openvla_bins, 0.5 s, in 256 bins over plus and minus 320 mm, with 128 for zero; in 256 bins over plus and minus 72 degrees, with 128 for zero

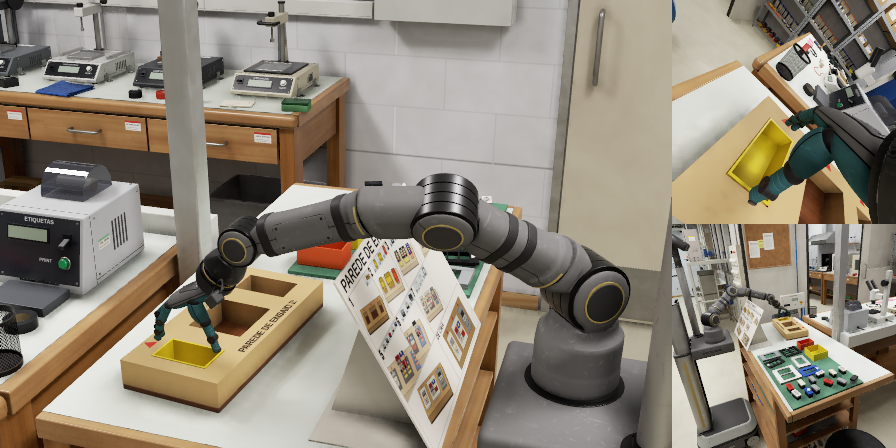R -239 188 1437, 0 93 38, -92 -15 37, 81, tips 13 -14 102, 18 92 102, 3 96 103. Base. Camera 793, 0 -93 -38

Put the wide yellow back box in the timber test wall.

128 127 128 128 128 128 255 128 127 127 128 129 127 128 129 127 128 128 128
